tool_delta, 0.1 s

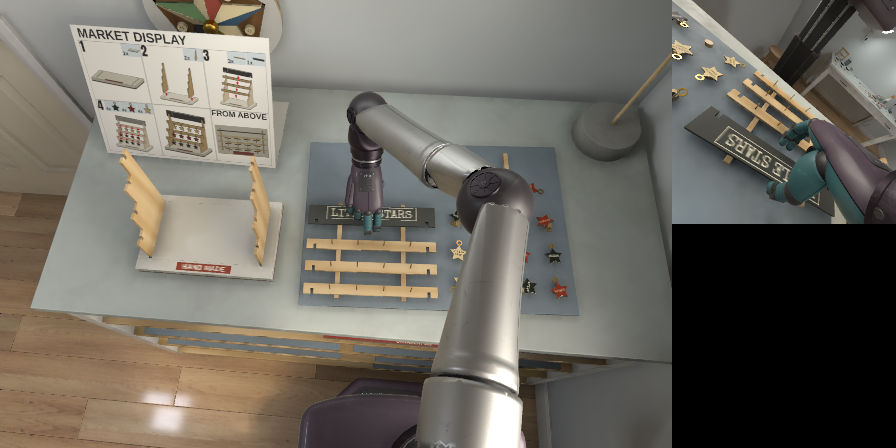R 45 948 420, 1 100 0, -5 0 -100, 56, tips 15 11 124, 24 82 125, 6 82 125, -10 40 67, -21 39 59. Base. Camera 988, -3 92 38, 100 4 0

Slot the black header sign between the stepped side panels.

R501500512500500500501t500500500i500500500r500500500l499500499 B500500500
